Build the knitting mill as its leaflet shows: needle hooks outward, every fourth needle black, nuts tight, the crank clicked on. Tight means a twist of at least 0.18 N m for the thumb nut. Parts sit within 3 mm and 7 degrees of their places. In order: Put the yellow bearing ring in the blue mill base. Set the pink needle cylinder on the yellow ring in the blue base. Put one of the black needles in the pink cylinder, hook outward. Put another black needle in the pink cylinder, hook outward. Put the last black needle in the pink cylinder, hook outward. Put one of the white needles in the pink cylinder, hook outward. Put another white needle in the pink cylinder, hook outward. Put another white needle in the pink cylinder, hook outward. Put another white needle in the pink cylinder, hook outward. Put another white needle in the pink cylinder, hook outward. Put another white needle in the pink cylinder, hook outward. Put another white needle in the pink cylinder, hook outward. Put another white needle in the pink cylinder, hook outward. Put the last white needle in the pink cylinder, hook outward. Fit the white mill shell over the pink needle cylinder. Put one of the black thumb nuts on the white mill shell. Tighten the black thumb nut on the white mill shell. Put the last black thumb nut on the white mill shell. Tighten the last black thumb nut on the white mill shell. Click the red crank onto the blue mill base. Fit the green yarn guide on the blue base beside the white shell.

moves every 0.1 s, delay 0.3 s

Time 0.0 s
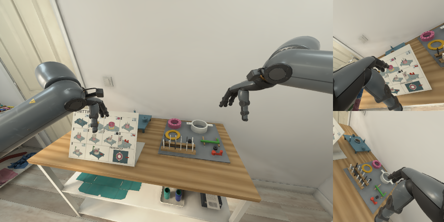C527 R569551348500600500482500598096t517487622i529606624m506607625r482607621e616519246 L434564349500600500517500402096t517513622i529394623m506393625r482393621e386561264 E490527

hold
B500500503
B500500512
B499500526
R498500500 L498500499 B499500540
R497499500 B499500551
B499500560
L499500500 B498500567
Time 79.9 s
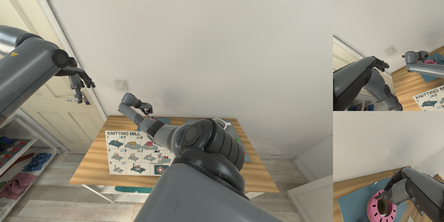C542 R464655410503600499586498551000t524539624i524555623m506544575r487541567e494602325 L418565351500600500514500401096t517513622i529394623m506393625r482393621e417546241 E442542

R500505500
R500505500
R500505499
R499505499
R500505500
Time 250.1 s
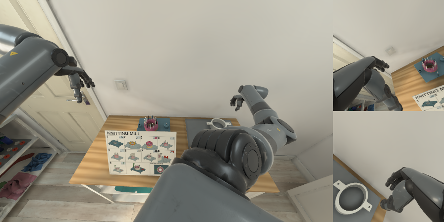C542 R636636411508600500501500600038t517519624i526575624m506574625r487541567e592577309 L418564351500600500514500401096t517513622i529394623m506393625r482393621e417546241 E442542

hold
hold
R500503500 L500503500
R500508500e500507500 L500509500e500509500
R499515500e501515499 L500515500e500516500
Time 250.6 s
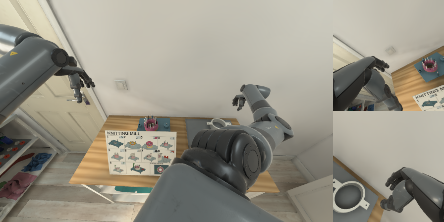C542 R636636411508600500501500600038t517519624i526575624m506574625r487541567e591577310 L418564351500600500514500401096t517513622i529394623m506393625r482393621e417546241 E442542

R499520500e500520500 L500521500e500520500
R500524500e498521502 L500524500e499522499
R500521500e499519501 L500522500e499520499
R500519500e500518500 L499519499e500519500
R500518500e500519500 L499518499e500519500
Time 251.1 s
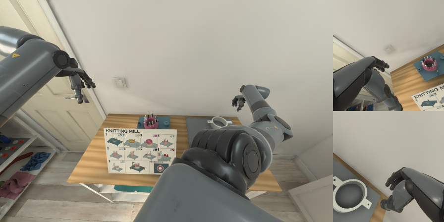C542 R636638411508600500501500600038t517519624i526575624m506574625r487541567e591577310 L418567351500600500514500401096t517513622i529394623m506393625r482393621e417546241 E442542

R500520500e500520500 L500520499e500520500
R500520500e500521500 L500520500e500520500
R500520500e500521500 L500520500e500521500
R500520500e500521500 L500520500e500521500
R500520500e500521499 L500520500e500521500
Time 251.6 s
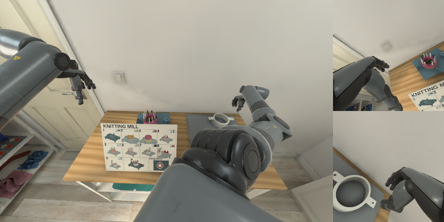C542 R636638411508600500501500600038t517519624i526575624m506574625r487541567e591577310 L418566351500600500514500401096t517513622i529394623m506393625r482393621e417547241 E442542

R500521499e500522499 L500521499e500521500
R499521500e500521500 L500521499e500521500
R500520500e500520500 L500520500e500521500
R500520500e500521500 L500520500e500521500
R500520499e500521499 L500520500e500521500
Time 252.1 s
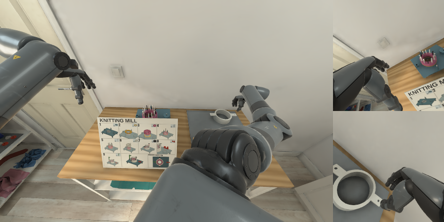C542 R636638411508600500501500600038t517519624i526575624m506574625r487541567e591577310 L418566351500600500514500401096t517513622i529394623m506393625r482393621e417547241 E442542

R500517500e501519499 L500517499e500518500
R500511500e502515498 L500511499e501514501
L499505500
hold
hold
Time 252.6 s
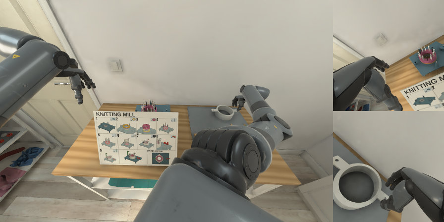C542 R636636411508600500501500600038t517519624i526575624m506574625r487541567e591577310 L418564351500600500514500401096t517513622i529394623m506393625r482393621e417546241 E442542

hold
hold
R499506497
R499512495
R499514496
R500513498
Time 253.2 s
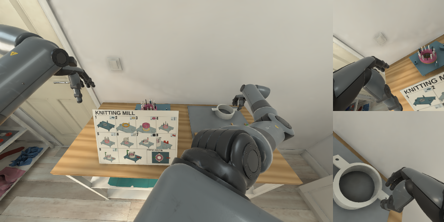C542 R636636411508600500501500600038t517519624i526575624m506574625r487541567e592577309 L418564351500600500514500401096t517513622i529394623m506393625r482393621e418546241 E442542

R500508500
Ri500499501
L500500499
hold
hold
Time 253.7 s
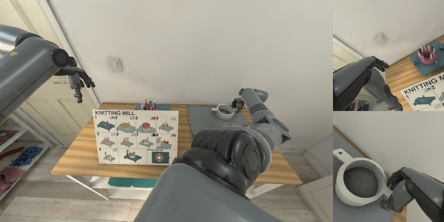C542 R636642410508600500501500600038t517519624i526575624m506574625r487541567e591579309 L418564351500600500514500401096t517513622i529394623m506393625r482393621e417546241 E442542

R500500499t500503500i500495500m500497500
Rt500506500i499493500m500494500
Ri499493500
Rt500505500i499492500m500494500
Rt500505500i499492500m500494500
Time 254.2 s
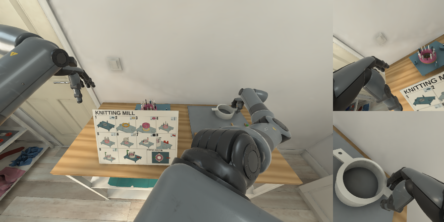C542 R636642410508600500501500600035t517521624i526573625m506573625r487541567e591579309 L418564351500600500514500401096t517513622i529394623m506393625r482393621e417546241 E442542

Rt500505500i499492499m500494500
Rt500500499i500497499m500494500
Rt502519494i499488496m500492496r500500499
Rt504537485i498480493m500485492r500500497
Rt507549474i498473488m500479488
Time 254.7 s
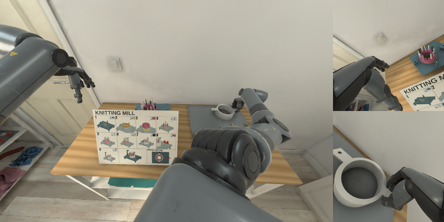C542 R636642410508600500501500600023t517525624i525564626m506564625r487541567e591579309 L418564351500600500514500401096t517513622i529394623m506393625r482393621e417546241 E442542

Rt505543480i498477491m500482491r500500497
Rt505535486i498480493m500485493r500500497
Rr500500497
Rr500500497
hold
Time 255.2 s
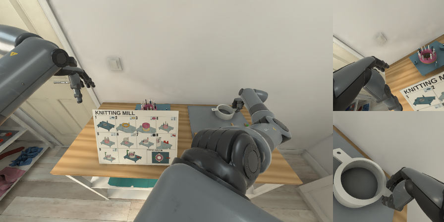C542 R636642410508600500501500600019t516527623i525563625m506563624r487541563e591579309 L418564351500600500514500401096t517513622i529394623m506393625r482393621e417546241 E442542

R500498500r500501497
R500494500
R500489500
R500486499r500501498
R500485499
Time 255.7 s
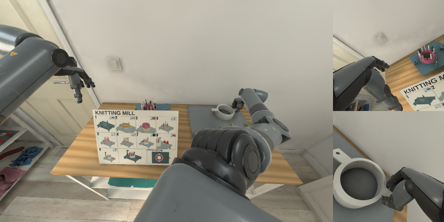C542 R636641410508600500501500600019t516527623i525563625m506563624r487541559e591579309 L418564351500600500514500401096t517513622i529394623m506393625r482393621e417546241 E442542

R500485499t506537484i498479491m500484492r500501499
R499486500500501500500t507541480i498477490m500482491
R500492500t507545477i498474488m500480490
Rt508547475i498474488m500480489
R499499500
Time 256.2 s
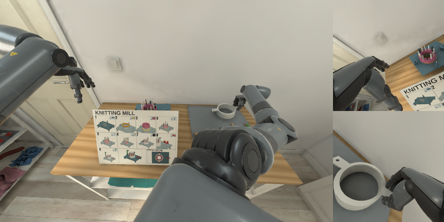C542 R636634410509600500501500600019t516527623i525563625m506563624r486543557e593576307 L418564351500600500514500401096t517513622i529394623m506393625r482393621e417546241 E442542

hold
hold
hold
hold
R500488500
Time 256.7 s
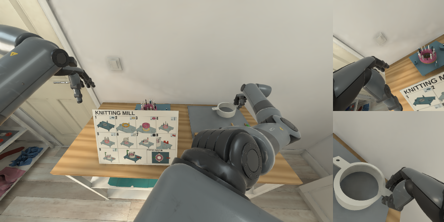C542 R636633410509600500502500600019t516527623i525563625m506563624r486543557e593576307 L418564351500600500514500401096t517513622i529394623m506393625r482393621e417546241 E442542

R497477500500499501500
R482472500500494501500e505496491
R466474500500490501500e504504489
R456480501500488502500
R450487502500486502500e499511493
R448491502500485502500e495516497
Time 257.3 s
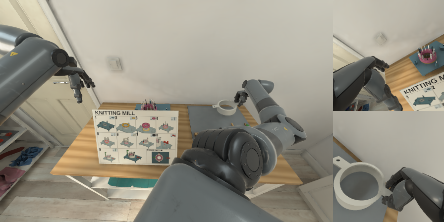C542 R628623410508600501494500600019t516527623i525563625m506563624r486543557e595575303 L418564351500600500514500401096t517513622i529394623m506393625r482393621e417546241 E442542

R448492502499485502500
R449491503499486502500
R448491503500486503500
R447491502499485503500
R448491502499485502500
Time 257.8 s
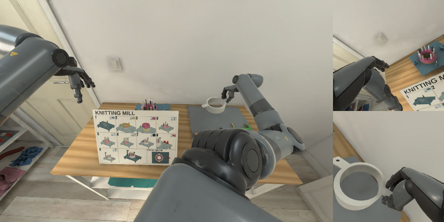C542 R601617412505600502468500595019t516527623i525563625m506563624r486543557e594580301 L418564351500600500514500401096t517513622i529394623m506393625r482393621e417546241 E442542

R449491502499485502500
R449491502499486502500
R448491502499486502500e495496515
R448491503499485502500e494494516
R449491502499485502500
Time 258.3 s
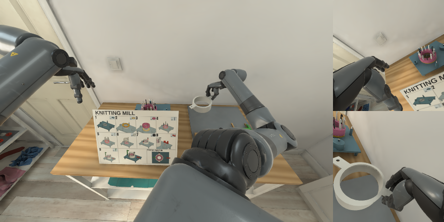C542 R573613413502600502444500583019t516527623i525563625m506563624r486543557e592581306 L418564351500600500514500401096t517513622i529394623m506393625r482393621e417546241 E442542

R449490502499486502500
R449490503499486502500
R448491503499485502500i498473488m500480491
R448491502499485502500
R449491502498486502500
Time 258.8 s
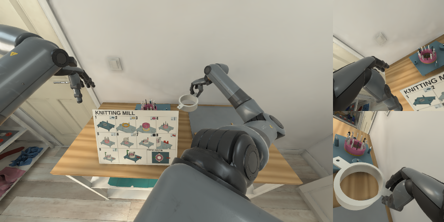C542 R544608414499600500423499564019t516527623i525563625m506563624r486543557e587578316 L418564351500600500514500401096t517513622i529394623m506393625r482393621e417546241 E442542

R449491502498486501500
R448490503499485501500e478486526
R448490503499485502500
R448491502498486502500
R448491502498486501500
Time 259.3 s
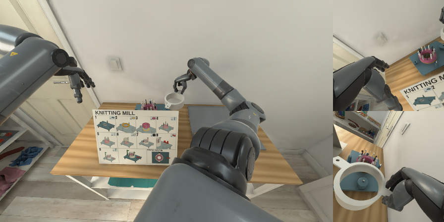C542 R519604415498600497410499543019t516527623i525563625m506563624r486543557e576573330 L418564351500600500514500401096t517513622i529394623m506393625r482393621e417546241 E442542

R449491502499486501500
R449491503499486501500
R449492503498486501500
R451495503499486501500
R455502501499488501500
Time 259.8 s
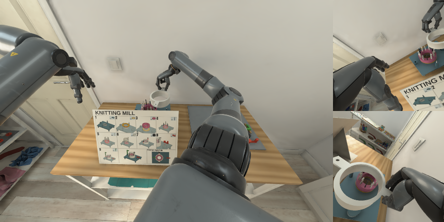C542 R491600416498600493401499517019t516527623i525563625m506563624r486543557e557567344 L418564351500600500514500401096t517513622i529394623m506393625r482393621e417546241 E442542

R470511500499492501500
R488517500
R499513499
hold
hold
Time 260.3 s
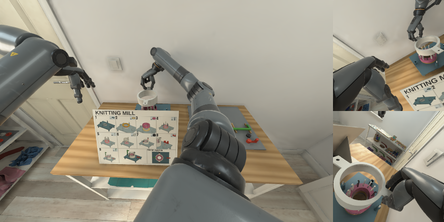C542 R470602417499600490400498496019t516527623i525563625m506563624r486543557e538569350 L418565351500600500514500401096t517513622i529394623m506393625r482393621e418546241 E442542

hold
hold
R500499500
hold
hold
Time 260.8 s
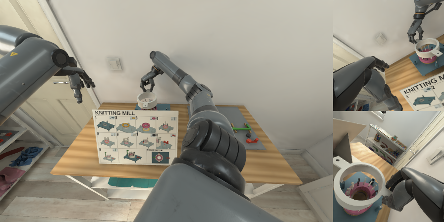C542 R470605417498600491400498497019t516527623i525563625m506563624r486543557e538569350 L418564351500600500514500401096t517513622i529394623m506393625r482393621e417546241 E442542

hold
hold
hold
R500500503
R500501507500501499500
R500504508501501499500
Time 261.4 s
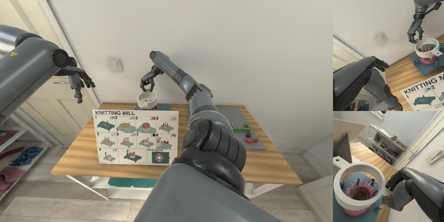C542 R470605418498600491400498497019t516527623i525563625m506563624r486543557e538569350 L418564351500600500514500401096t517513622i529394623m506393625r482393621e417546241 E442542

R500507506
R500512503
R500517501
R500519499t509546475i498472487
R500517499
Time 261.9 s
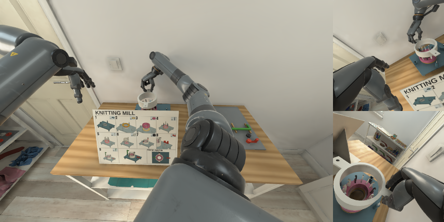C542 R470608421499600492400499498019t516527623i525563625m506563624r486543557e534570350 L418564351500600500514500401096t517513622i529394623m506393625r482393621e417546241 E442542

R500509499
hold
hold
hold
hold
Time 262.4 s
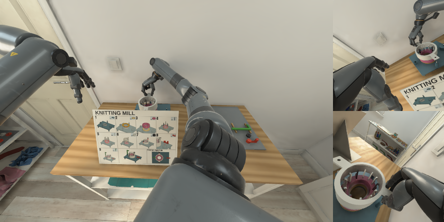C542 R470615421499600492400499498019t517527623i525563625m506563624r486543557e534572349 L418564351500600500514500401096t517513622i529394623m506393625r482393621e417546241 E442542

R500500500
hold
hold
hold
hold
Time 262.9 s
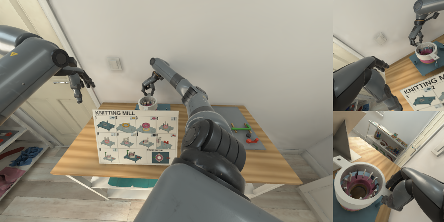C542 R470616421499600492400499498019t517527623i525563625m506563624r486543557e534572350 L418564351500600500514500401096t517513622i529394623m506393625r482393621e417546241 E442542

R500498499
hold
hold
hold
R500499499499499501500
R501500499499498502500
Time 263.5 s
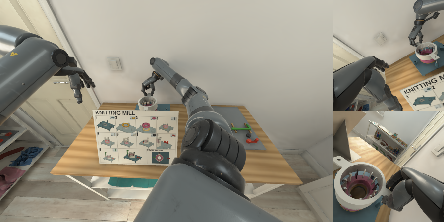C542 R470615421499600492400499498019t517527623i525563625m506563624r486543557e534572350 L418564351500600500514500401096t517513622i529394623m506393625r482393621e417546241 E442542

R500502500
R500504500
R500505500
R501505499
R500505499
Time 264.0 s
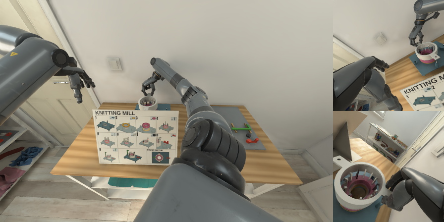C542 R470616421497600491400497496019t517527623i525563625m506563624r486543557e533573350 L418564351500600500514500401096t517513622i529394623m506393625r482393621e417546241 E442542

R500505499
R500505500
R500505500
R500505499
R500505499
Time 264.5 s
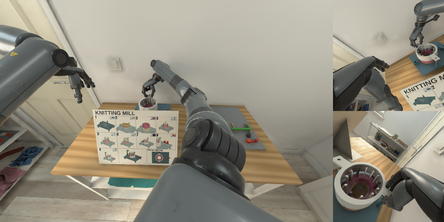C542 R470619421497600491400497496019t517527623i525563625m506563624r486543557e532574349 L418564351500600500514500401096t517513622i529394623m506393625r482393621e417546241 E442542

R500504499
R500504500
R501505500
R501505499
R500505499
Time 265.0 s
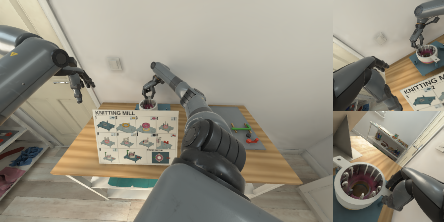C542 R470622421497600491400497496019t517527623i525563625m506563624r486543557e532575349 L418564351500600500514500401096t517513622i529394623m506393625r482393621e417546241 E442542

R500505499
R500504500
hold
hold
Rt507546475m500481491
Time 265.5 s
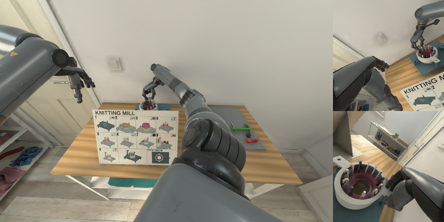C542 R470625421497600491400497496019t517527623i525563625m506563624r486543557e531576349 L418564351500600500514500401096t517513622i529394623m506393625r482393621e417546241 E442542

hold
hold
R500499499500499500500
R500499500500499499500
hold
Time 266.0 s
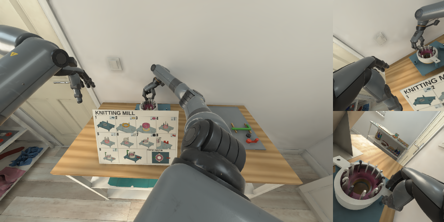C542 R470626421497600491400497496019t517528623i525563625m506563624r486543557e531576349 L418564351500600500514500401096t517513622i529394623m506393625r482393621e417546241 E442542

hold
R500500499
R500501499
hold
R500501500
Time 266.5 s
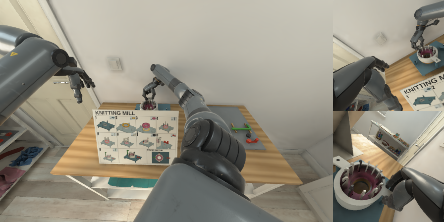C542 R470626421498600491400498495019t517528623i525563625m506563624r486543557e531576349 L418564351500600500514500401096t517513622i529394623m506393625r482393621e417546241 E442542

R500501500
R500501499
R501502499
R500503499
R500504500
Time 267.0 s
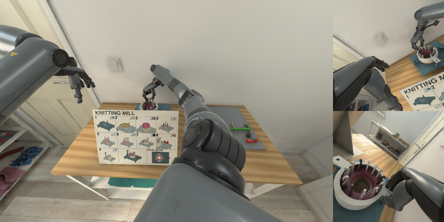C542 R470627421498600491400498495019t517528623i525563625m506563624r486543557e530576349 L418564351500600500514500401096t517513622i529394623m506393625r482393621e417546241 E442542

R500505500
R500505499
R500505499
R500504499
R500499499
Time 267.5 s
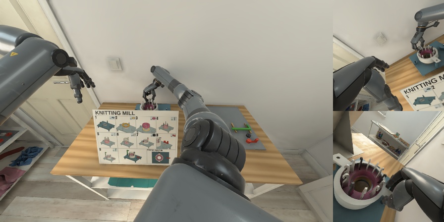C542 R470629421498600491400498495019t517528623i525563625m506563624r486543557e530577349 L418564351500600500514500401096t517513622i529394623m506393625r482393621e417546241 E442542

hold
hold
hold
hold
hold
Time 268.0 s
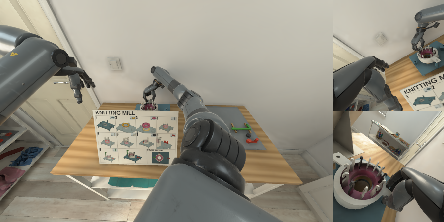C542 R470630421498600491400498495019t516528623i525563625m506563624r486543557e529577349 L418564351500600500514500401096t517513622i529394623m506393625r482393621e417546241 E442542

R500495500
R500492499
R500490499
R501490500
R500493500
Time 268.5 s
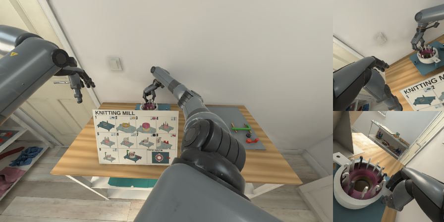C542 R470628421498600491400498495019t516528623i525563625m506563624r486543557e530576349 L418564351500600500514500401096t517513622i529394623m506393625r482393621e417546241 E442542

hold
R500499500
hold
hold
hold
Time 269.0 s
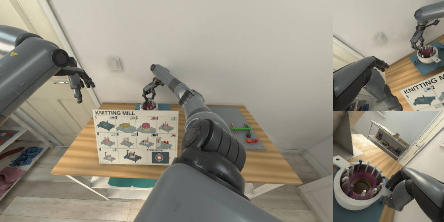C542 R470626421498600491400498495019t516528623i525563625m506563624r486543557e530576349 L418564351500600500514500401096t517513622i529394623m506393625r482393621e417546241 E442542

R500499499
hold
hold
R500499499500501500500
R500499499500502500500
R501499499500502500500
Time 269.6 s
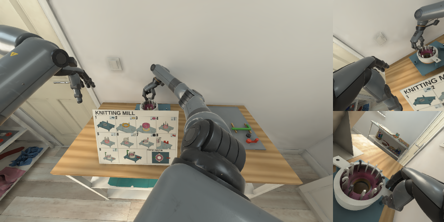C542 R470626421498600491400498495019t516528623i525563625m506563624r486543557e531576349 L418564351500600500514500401096t517513622i529394623m506393625r482393621e417546241 E442542

hold
hold
Rt508546476i498471486
hold
hold
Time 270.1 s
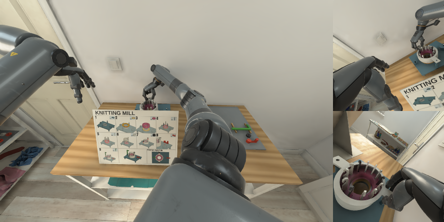C542 R470626421498600492400498497019t516528623i525563625m506563624r486543557e532576349 L418564351500600500514500401096t517513622i529394623m506393625r482393621e417546241 E442542

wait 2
R499500500
R499500500500501501500
hold
R501500499500500500500
hold
R500501500
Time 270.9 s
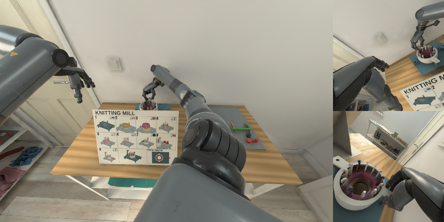C542 R470626421497600492400497498019t516527623i525563625m506563624r486543557e533577348 L418564351500600500514500401096t517513622i529394623m506393625r482393621e417546241 E442542

R499501500
R500501499
R500501499
R500502500
R500503500
